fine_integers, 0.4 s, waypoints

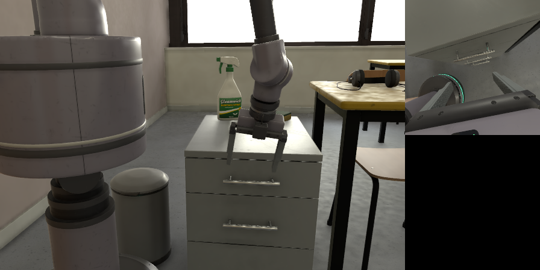R 428 -121 124, 3 29 -96, 82 -55 -14, 110. Camera -68 -812 430, 43 86 -26, 89 -45 -1
42771,-12068,12390,-25578,-13377,-2367,10986

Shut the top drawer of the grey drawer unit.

done
